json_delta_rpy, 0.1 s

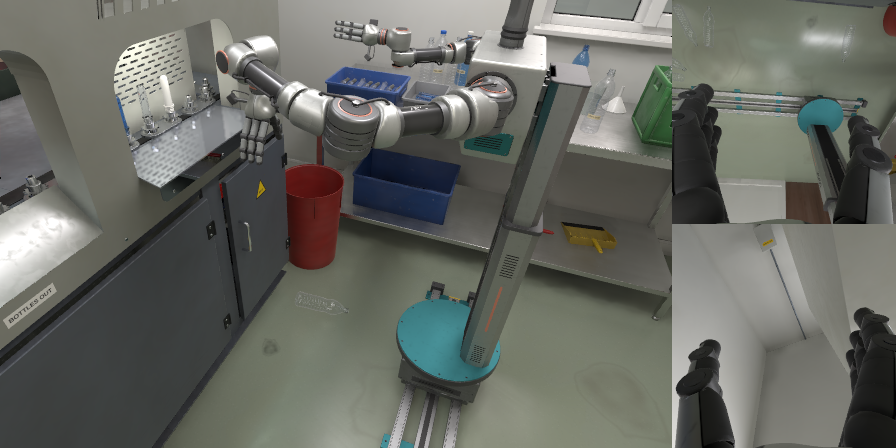R 684 -429 1309, 100 3 0, -3 95 31, 126, tips 0 -75 145, 23 74 147, 0 74 147, -23 74 147. L 593 395 1195, 0 0 -100, 0 -100 0, 126, tips 0 76 145, 23 -74 147, 0 -74 147, -23 -74 147. Base. Camera 52 1307 1712, 28 -76 -59, -93 -36 3

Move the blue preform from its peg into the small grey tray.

{"right": {"position": {"x": 1.8, "y": 2.1, "z": -11.2}, "rotation": {"roll": -1.5, "pitch": 2.5, "yaw": -3.1}}}
